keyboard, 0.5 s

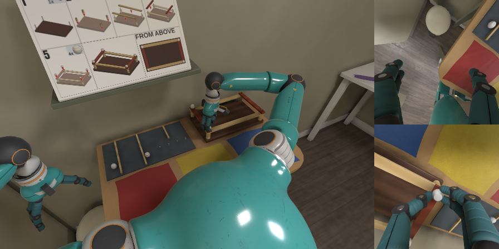R 85 618 628, -3 100 -3, -56 -5 -83, 13, tips 0 -15 146, 12 14 147, -12 15 147. L -375 535 239, 0 100 1, 60 -1 80, 126, tips 0 75 145, 12 -74 147, -12 -74 147. Base. Camera 719, -2 69 72, 100 3 0

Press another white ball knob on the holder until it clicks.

R> f3 w1 x13
